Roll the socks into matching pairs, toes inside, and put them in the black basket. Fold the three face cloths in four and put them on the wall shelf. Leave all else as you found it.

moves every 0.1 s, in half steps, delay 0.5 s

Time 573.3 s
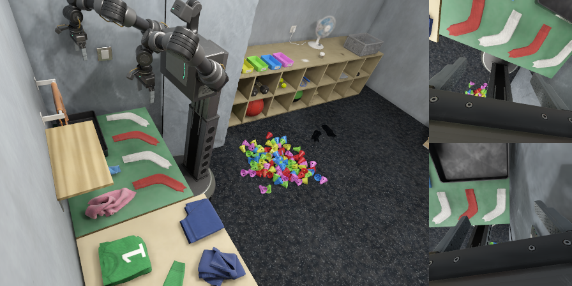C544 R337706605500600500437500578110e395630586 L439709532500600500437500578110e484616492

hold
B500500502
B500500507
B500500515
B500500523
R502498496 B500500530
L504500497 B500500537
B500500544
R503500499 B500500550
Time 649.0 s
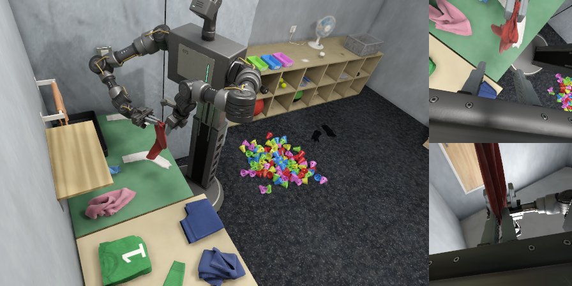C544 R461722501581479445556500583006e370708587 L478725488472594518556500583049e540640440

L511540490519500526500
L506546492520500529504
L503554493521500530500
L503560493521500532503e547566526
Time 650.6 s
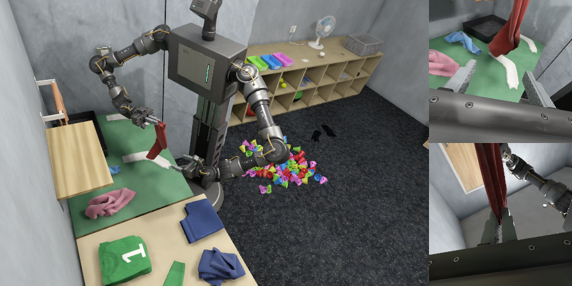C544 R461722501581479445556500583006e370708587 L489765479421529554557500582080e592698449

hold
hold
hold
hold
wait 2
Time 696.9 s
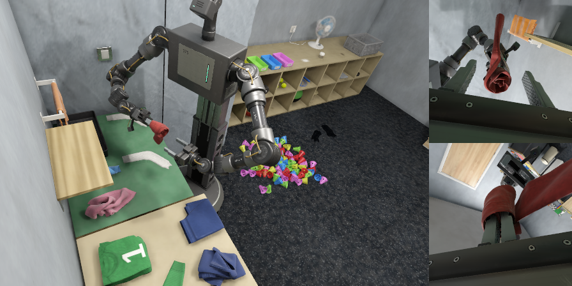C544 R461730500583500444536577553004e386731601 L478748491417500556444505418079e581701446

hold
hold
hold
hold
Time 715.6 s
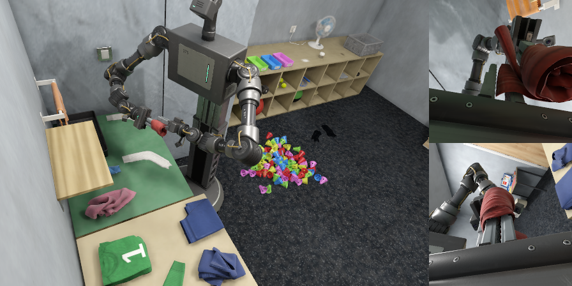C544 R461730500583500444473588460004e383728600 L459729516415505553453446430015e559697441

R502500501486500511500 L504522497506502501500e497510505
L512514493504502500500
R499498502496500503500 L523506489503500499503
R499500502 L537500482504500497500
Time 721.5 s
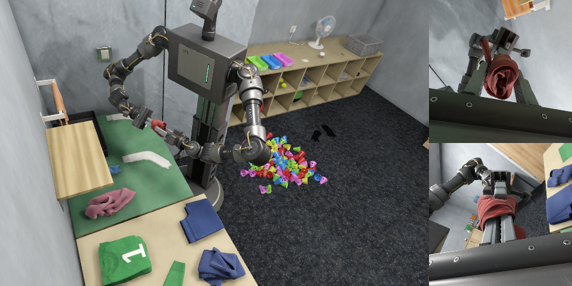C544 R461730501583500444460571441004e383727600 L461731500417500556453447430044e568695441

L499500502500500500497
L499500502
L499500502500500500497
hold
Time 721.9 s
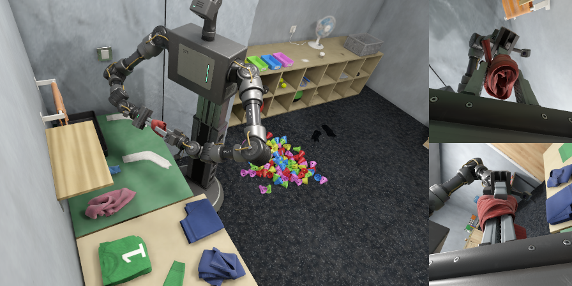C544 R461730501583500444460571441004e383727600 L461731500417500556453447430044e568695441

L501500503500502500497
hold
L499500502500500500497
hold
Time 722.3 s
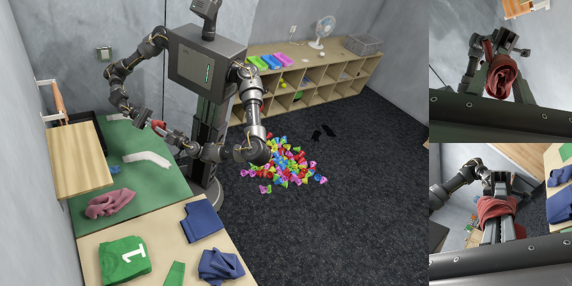C544 R461730501583500444460571441004e382727600 L461731500417500556453447429037e568695441

hold
hold
hold
hold
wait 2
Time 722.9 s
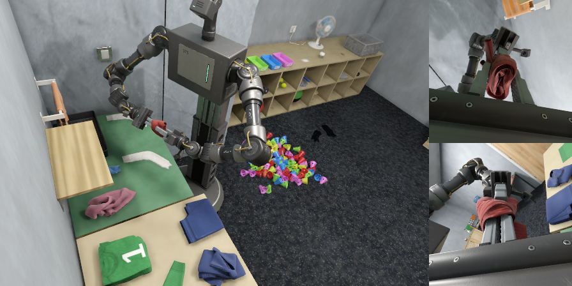C544 R461730501583500444460571441004e382727600 L461731500417499556453447430035e568695441

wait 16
R501500498500500500510
R501500498500500500506
hold
L500500500500500500497
L500500500
R499498502
R498498504
R493498506 L499500502498500499497
R489500508
R484500510 L500500500500500500497
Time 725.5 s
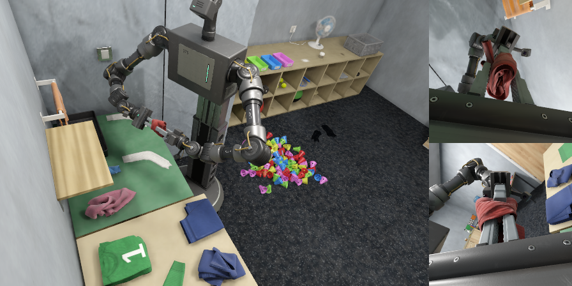C544 R461731500583500444460571441010e382727600 L461731500417499556453447430034e569695441

R481500513
R481500513 L500500500500502500497
R480500515
R474500519 L500500500500500500497
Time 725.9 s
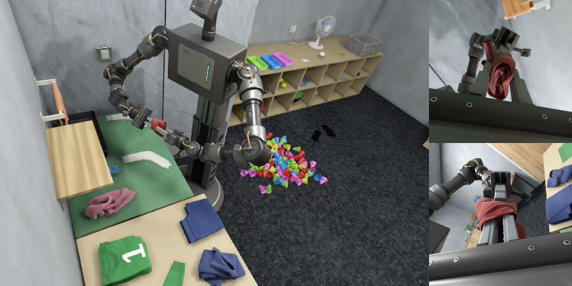C544 R460730501583500444460571441010e382727601 L461731500417500556453447430031e569695441

R468500522
R461500526 L500500500500500500497
R461500526e481472531
R468500521 L500498500500500500497
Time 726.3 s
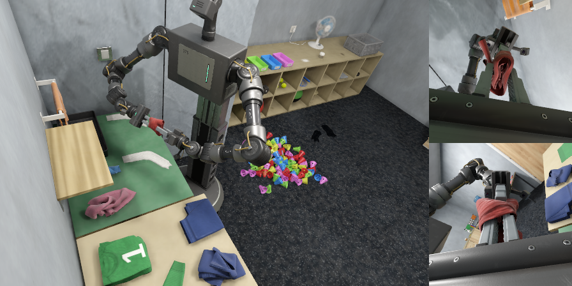C544 R457730503583500444460571441010e381725604 L461731500417500556453447430026e568695441

R483500512
L500500500500500500497
hold
L500500500500500500497
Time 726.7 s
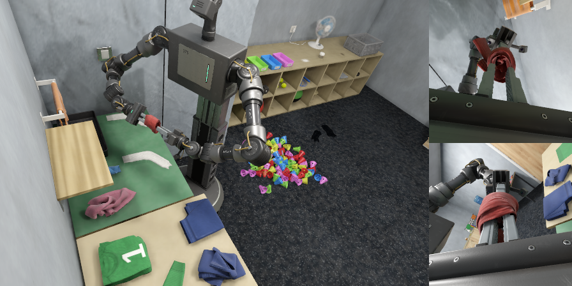C544 R451730507583500444460571441010e378722609 L461731500417500556453447430020e568695441

R500500500
L500500500500500500497
hold
L502500501500500500497
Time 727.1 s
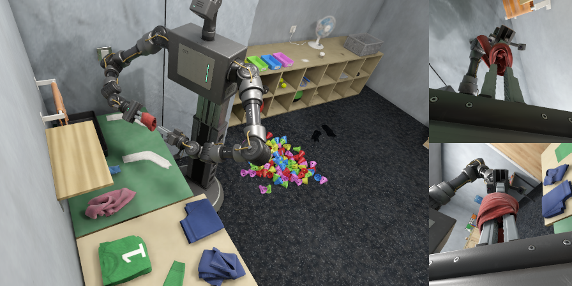C544 R446730510583500444460571441010e376719612 L461731500417500556453447430014e568695441

hold
hold
hold
hold
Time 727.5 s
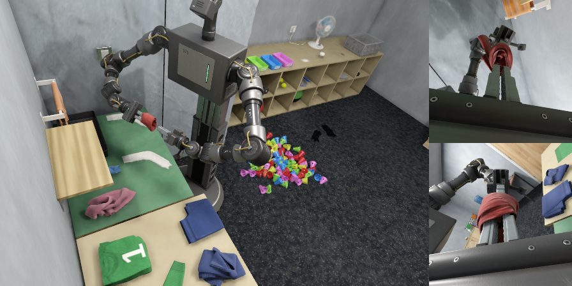C544 R446730510583500444460571441010e376719612 L461731500417500556453447430005e568695441

hold
hold
hold
hold
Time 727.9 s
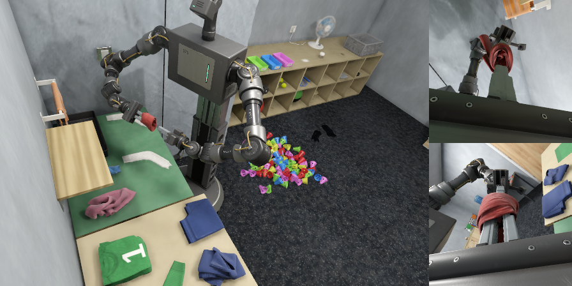C544 R446730510583500444460571441010e376719612 L461731500417500556453447430000e568695441

hold
hold
hold
hold
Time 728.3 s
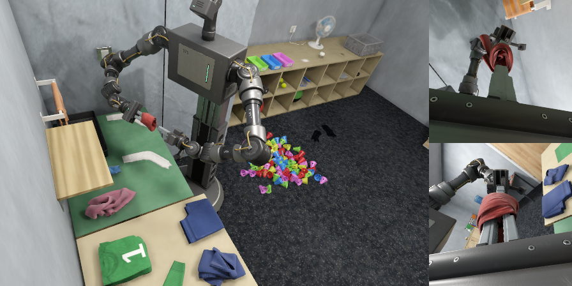C544 R446730510583500444460571441010e376719612 L461731500417500556453447430000e568695441

hold
L500498500504500497522
L499498502510500493540
L497500505517500488540
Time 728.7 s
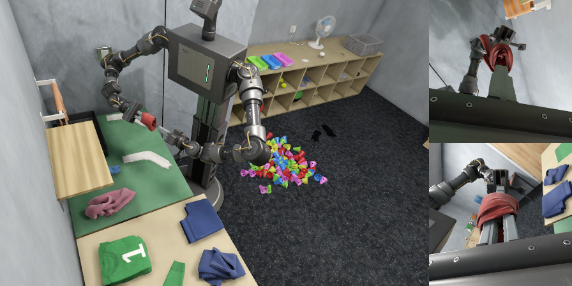C544 R446730510583500444460571441010e376719612 L461731500417500556453447430000e568695441

L496500509523500484540
L495500511525500483540
L494500513525500483540
L493500515520500485536
L491498515514500489500
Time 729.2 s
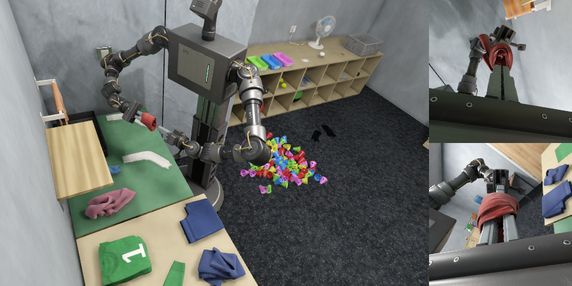C544 R446730510583500444460571441010e376719612 L461730500417500556452450428009e568695441

L483500518507500494500
L474500523
L462500529
L457500531e451514506
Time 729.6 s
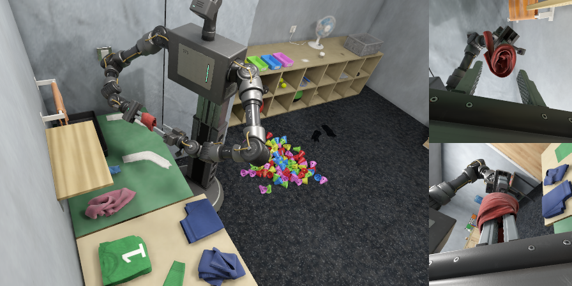C544 R446730510583500444460571441010e376719612 L460731502417500556447468422067e568696442

L461500526e454510505
L470500517500500500488e465506504
L481498507
L492498498500498500476
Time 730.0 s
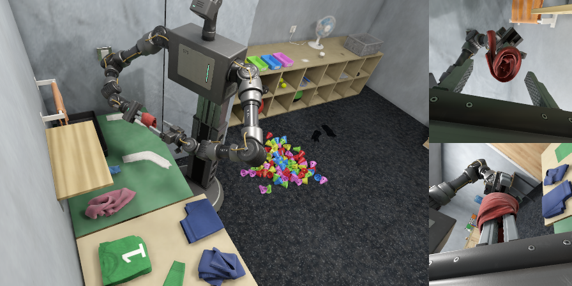C544 R446730510583500444460571441010e376719612 L457730506417500556445476420089e564698442

L497498496
L498500495500500500479
L497498496
L497498496
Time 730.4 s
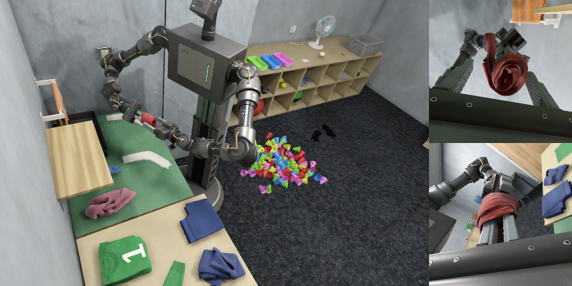C544 R446730510583500444460571441010e376719612 L449730511417500556445476420089e555701443

hold
hold
L502500501500500500490
L501500498500500500490
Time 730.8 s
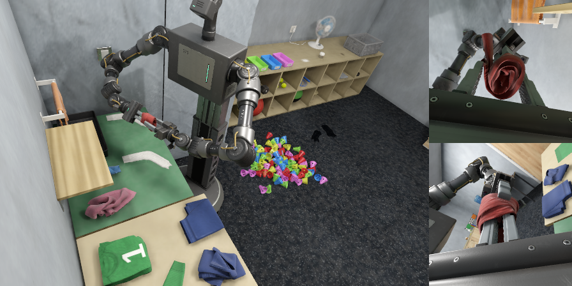C544 R446730510583500444460571441010e376719612 L448730510417500556446476420052e554701443

L501500498500500500497
hold
hold
hold
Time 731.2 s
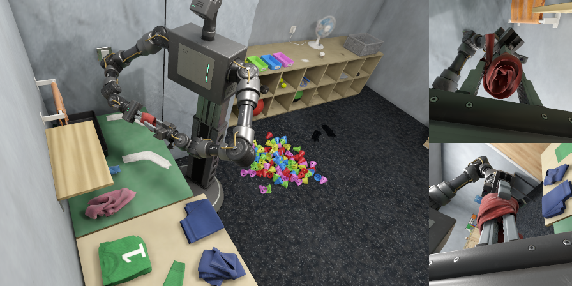C544 R446730510583500444460571441010e376719612 L447730510417500556446476420052e554700443

hold
R502500501500500500497 L500500500500500500490
L499500497500500500490
R502500501 L499498497500500500490
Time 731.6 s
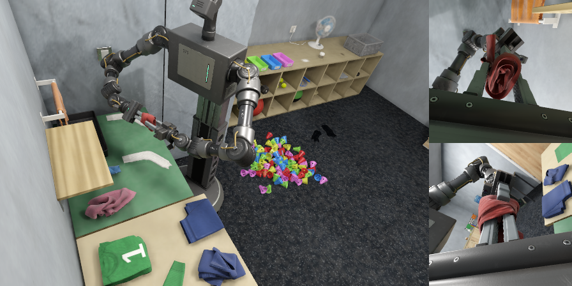C544 R446730510583500444460571441010e376719612 L448730510417500556446476420040e554700443

L498498499500500500490
L497498501500500500490
L499498502502500501490
L498498504502500501490
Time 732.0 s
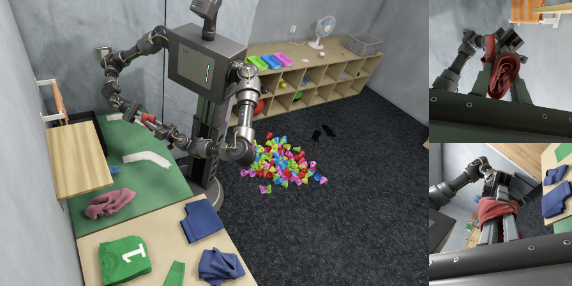C544 R446730510583500444460571441010e376719612 L448730510417500556445476420031e554700443

R503500499500500500505 L498500504500500500491
L498500504500500500492
R502500496 L498500504500500500493
R502498496500502500497 L498500504500500500493
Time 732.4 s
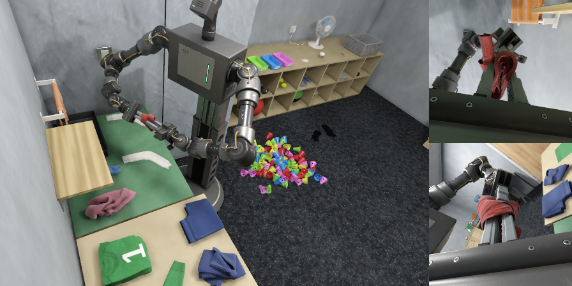C544 R446730510583500444460571441006e376719613 L448730509417500556445476420018e555700443

L498500504500500500494
hold
R502500496500500500500 L499500506
hold
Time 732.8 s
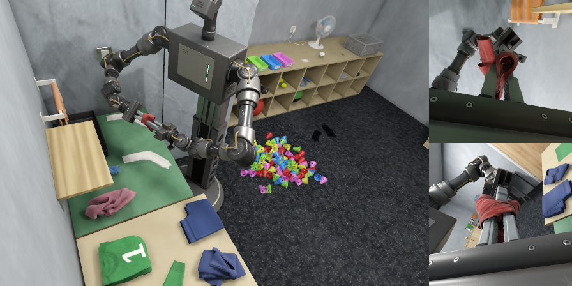C544 R446731511583500444461571441011e376719613 L448730509417500556446476420013e555700443

hold
R502498496
hold
hold
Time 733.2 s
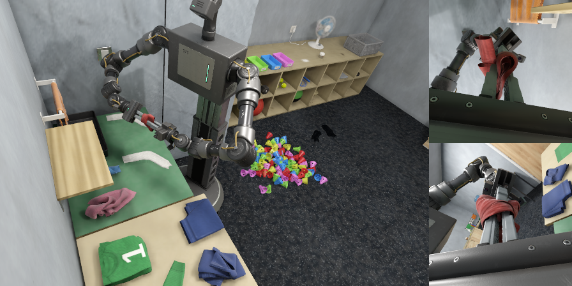C544 R446730511583500444460571441007e376719613 L448730509417500556446476419013e555700443

L500500504
L501500503
L504500502
L507500499
L512500497
L515500496
L517500492
L518500491
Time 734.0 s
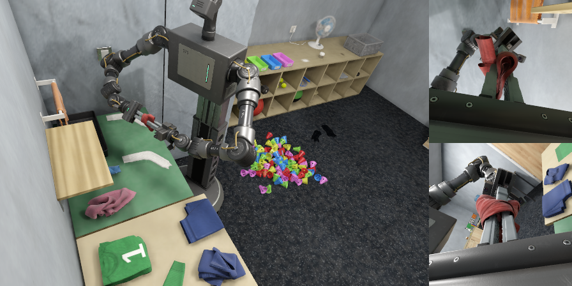C544 R446730511583500444461571441007e376719613 L448730509417500556446476419013e555700443

L518500489
L518500489
L517500488
L511500492
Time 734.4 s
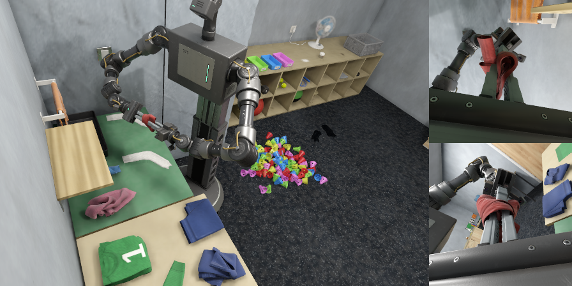C544 R447730510583500444461571441007e376719612 L449730508417500556446476419012e557700443

hold
L500500500
hold
hold
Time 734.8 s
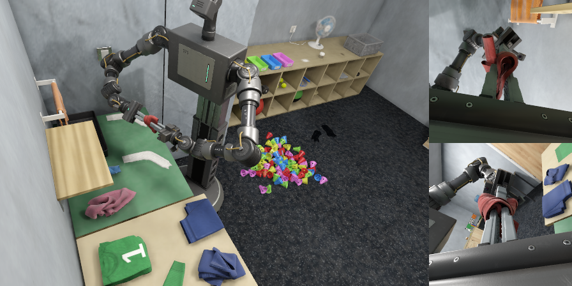C544 R446730510583500444461571441006e376719612 L452730506417500556446476420012e560699442

hold
hold
hold
hold
hold
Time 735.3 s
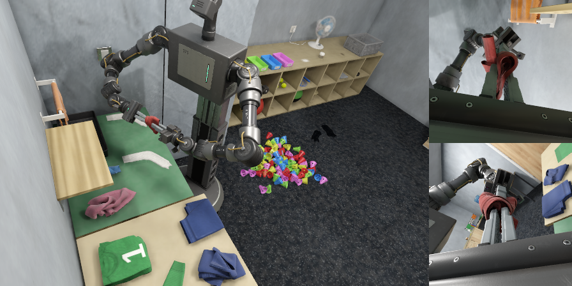C544 R446730510583500444460571442006e376719612 L454730505417500556446476420012e562698442

L506500496
L513500491
L525500485
L532500479
L535500477
L534498478
L528500482
L519500487
hold
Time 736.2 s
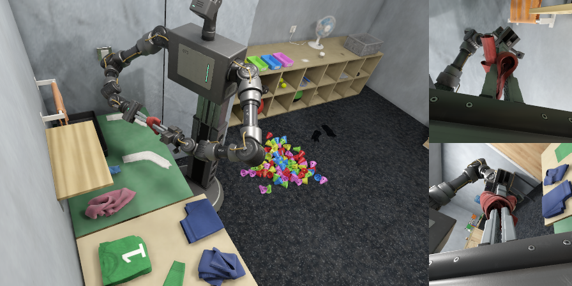C544 R446730510583500444460571441006e376719612 L456730503417500556446476420012e564698442

hold
hold
hold
hold
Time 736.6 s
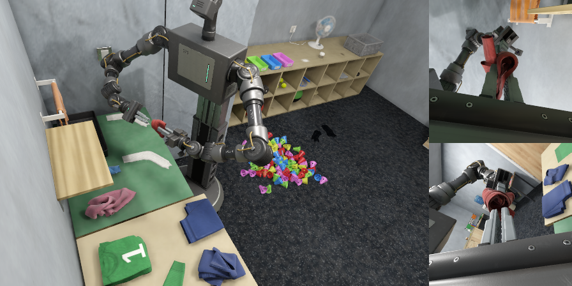C544 R446730510583500444460571441006e376719612 L463730499417500556446476420012e572695442

hold
hold
hold
hold
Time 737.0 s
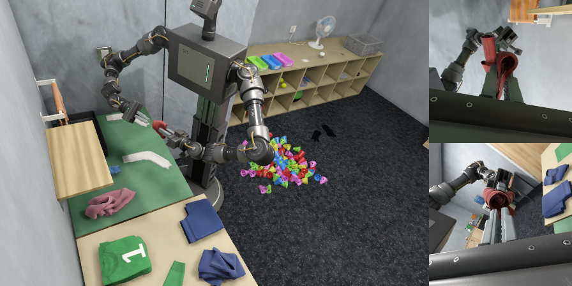C544 R446730510583500444460571441006e376719612 L464730498417500556445476420012e573695442

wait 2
R500498500
R501494498495500502500
R502488496487500505500
R503482495477502507500
R503476495470504508500
R505468494462504511500e499500497
R505460494454506514500e498498495
R503452493446508517500e498498495
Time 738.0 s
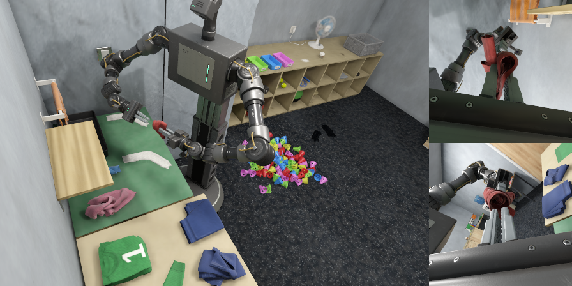C544 R446730510583500444460570441006e376719612 L464730498417500556446476420012e573695442

R503448493439510518500e501502494
R503442495433514520500e501502494
R502436496428518522500e501502494
R500430500424522522500e503502495
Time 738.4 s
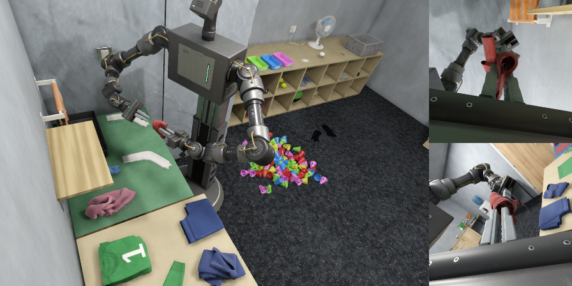C544 R447725509582493443455555429006e376719612 L464730498417500556446476420012e573695442

R498428504418526524500e503504493
R497426507416530525500e502504492
R493424510414536524500e502504492
R491422515412542523500e502504492
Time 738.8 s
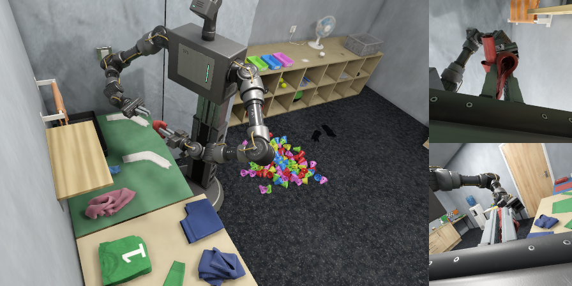C544 R448715507580480443445516418006e376719611 L464730498417500556446476420012e573695442

R488422521412546523500e502504492
R486424525413552521500e502504492
R483426527414556519500e502504490
R481432531417560517500e504504491
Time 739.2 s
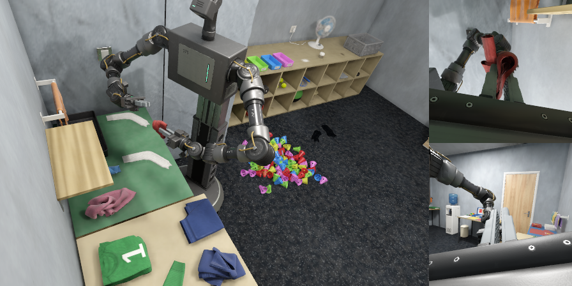C544 R447701508575462446434464434006e376720609 L464730498417500556446476420012e573695442

R477432536420564516500e503504493
R476436537424566511500e502504492
R475442539428566508500e502504490
R475448539433566506500e502504490
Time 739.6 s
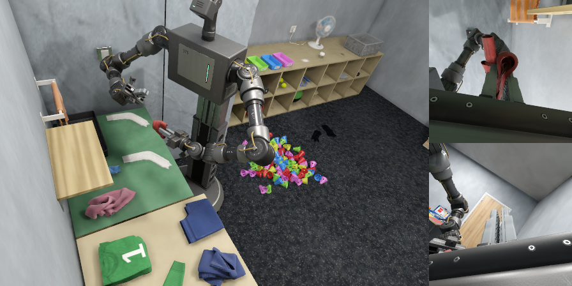C544 R445685512567442453431428490006e376720608 L464730498417500556446476420012e573695442

R475454539438566504500e503504493
R475460539444564502500e502504492
R475462539449564501500e503504493
R476468537455560497500e502504492
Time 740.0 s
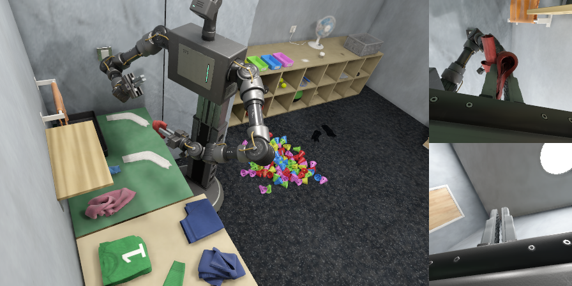C544 R440672518556425464449435556006e377720606 L464730498417500556446476420012e573695442

R478474534460554495500e502502492
R479478530464548497500e502502492
R483482527470542497500e503502495
R485486522476536495500e502504496
